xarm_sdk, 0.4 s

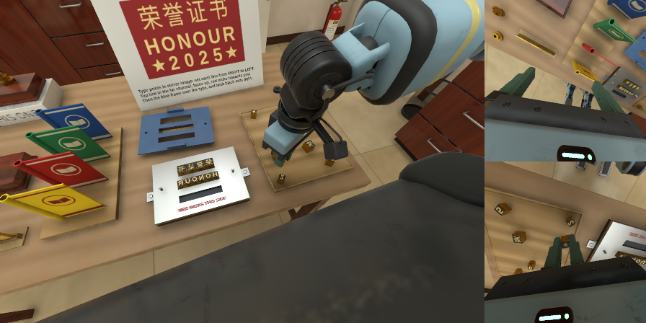R 383 -188 72, 1 -1 -100, -41 91 -1, 15. L 450 350 232, 0 0 -100, 20 -98 0, 110. Base. Head -20 58. Camera 201 -24 423, 49 -18 -85, -35 -94 0
right.set_servo_cartesian([382.7, -188.4, 72.0, -179.6, 0.2, -155.6])
right.set_gripper_position(118)
left.set_servo_cartesian([449.8, 350.2, 231.9, -179.8, 0.0, 11.6])
left.set_gripper_position(850)
base.move(0.0, 0.0, 0.0)
head.move(-20.2, 58.2)

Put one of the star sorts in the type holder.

right.set_servo_cartesian([382.3, -132.2, 72.8, -180.2, 0.6, -196.2])
right.set_gripper_position(81)
left.set_servo_cartesian([449.9, 349.9, 233.1, -179.8, -0.1, 11.6])
head.move(-20.2, 58.1)
